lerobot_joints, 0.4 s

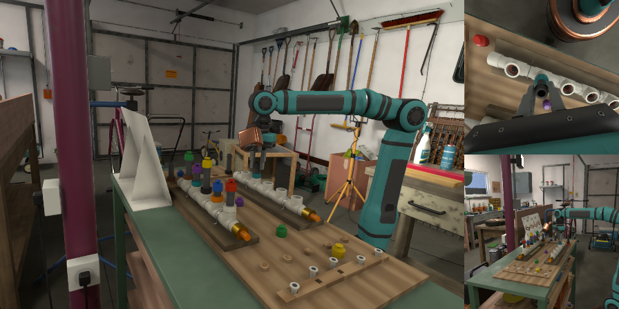R joints 25 -10 103 0 87 -56, 507 -212 125, 0 0 -100, -51 86 0, 26. Camera 1126 525 376, -55 -80 -22, -83 55 6
{"j1.pos": 25.4, "j2.pos": -9.9, "j3.pos": 102.9, "j4.pos": 0.0, "j5.pos": 86.9, "j6.pos": -56.0, "grip.pos": 23}

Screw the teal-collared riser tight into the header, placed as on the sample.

{"j1.pos": 25.4, "j2.pos": -10.0, "j3.pos": 103.4, "j4.pos": 0.0, "j5.pos": 86.6, "j6.pos": 0.0, "grip.pos": 0}
